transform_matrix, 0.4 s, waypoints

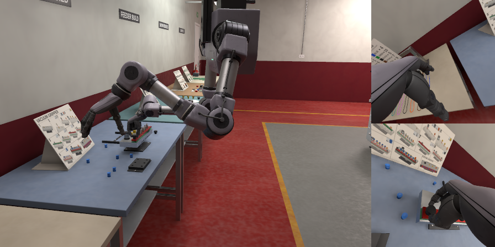R 451 -332 120, 1 0 -100, 79 -61 0, 7, tips 9 31 123, 22 62 125, 5 44 64, -12 42 57, -27 39 53. L 498 376 336, 0 0 -100, -100 0 0, 96, tips 15 12 123, 26 -105 124, 5 -106 125, -16 -106 122, -40 -102 103. Base. Camera 327 1387 615, -10 -97 -24, -100 10 1
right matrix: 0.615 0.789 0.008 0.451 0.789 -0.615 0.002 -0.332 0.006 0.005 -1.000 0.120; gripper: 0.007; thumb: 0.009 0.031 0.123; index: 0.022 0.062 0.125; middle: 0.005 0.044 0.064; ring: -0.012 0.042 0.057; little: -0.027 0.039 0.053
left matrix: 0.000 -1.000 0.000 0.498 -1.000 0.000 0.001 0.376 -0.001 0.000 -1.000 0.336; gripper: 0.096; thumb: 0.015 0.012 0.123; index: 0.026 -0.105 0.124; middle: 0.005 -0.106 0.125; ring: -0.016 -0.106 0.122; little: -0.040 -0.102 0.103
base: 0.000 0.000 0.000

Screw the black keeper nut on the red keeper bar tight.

right matrix: 0.751 0.660 0.004 0.450 0.660 -0.751 0.001 -0.334 0.004 0.001 -1.000 0.121; gripper: 0.000; thumb: 0.022 0.065 0.108; index: 0.019 0.031 0.109; middle: 0.005 0.045 0.063; ring: -0.012 0.042 0.056; little: -0.027 0.040 0.051
left matrix: 0.000 -1.000 0.000 0.498 -1.000 0.000 0.000 0.375 0.000 0.000 -1.000 0.336
